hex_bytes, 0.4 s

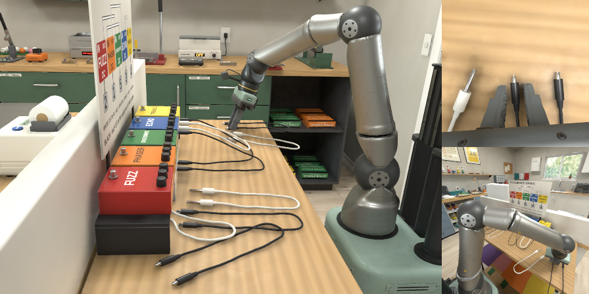R 51 392 1257, -33 94 -7, -20 0 98, 21. Camera 409, 1 35 94, 100 -3 0

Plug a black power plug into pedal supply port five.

8017FC7F4800800800FFF
